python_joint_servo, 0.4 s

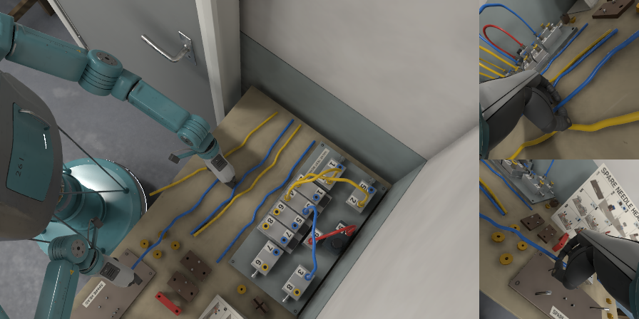R joints 55 62 -97 139 13 -98 121, 320 -277 78, 0 0 -100, 80 -59 0, 0, tips 17 42 105, 19 58 108, 6 45 63. L joints 52 0 -54 44 44 -44 -13, 575 -8 -3, -1 1 -100, -71 70 1, 8, tips 17 -27 106, 19 -57 107, 6 -43 73. Torso joints 360. Base. Camera 630 -332 1406, 0 26 -97, 100 -4 -1
right.servo_j([0.959, 1.074, -1.701, 2.425, 0.222, -1.706, 2.116])
right.gripper.move(0.000)
right.move_thumb(0.017, 0.042, 0.105)
right.move_index(0.019, 0.058, 0.108)
right.move_middle(0.006, 0.045, 0.063)
left.servo_j([0.907, -0.006, -0.939, 0.773, 0.776, -0.762, -0.231])
left.gripper.move(0.008)
left.move_thumb(0.017, -0.027, 0.106)
left.move_index(0.019, -0.057, 0.107)
left.move_middle(0.006, -0.043, 0.073)
torso.move(0.360)
base.move(0.000, 0.000, 0.000)

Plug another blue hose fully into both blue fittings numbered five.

right.servo_j([0.960, 1.074, -1.700, 2.425, 0.223, -1.705, 2.115])
right.move_thumb(0.023, 0.068, 0.084)
right.move_index(0.024, 0.032, 0.086)
left.servo_j([0.907, -0.008, -0.938, 0.768, 0.778, -0.758, -0.236])
left.gripper.move(0.000)
left.move_thumb(0.018, -0.038, 0.103)
left.move_index(0.020, -0.049, 0.104)
left.move_middle(0.006, -0.043, 0.070)
